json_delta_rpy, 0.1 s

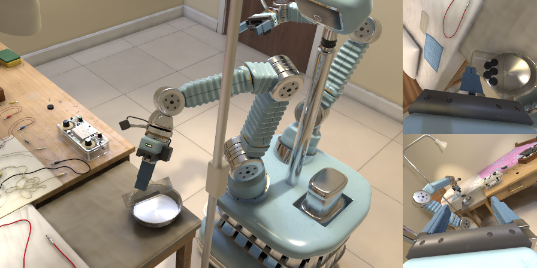R 314 -62 889, -6 100 -7, 92 3 -39, 94. L 69 612 757, -19 55 -81, 38 -72 -58, 0. Camera -572 1119 1568, 52 -59 -62, -71 -70 7

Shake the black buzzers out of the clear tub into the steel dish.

{"left": {"position": {"x": -5.2, "y": -5.0, "z": 0.9}, "rotation": {"roll": -0.4, "pitch": 3.2, "yaw": -2.5}}}
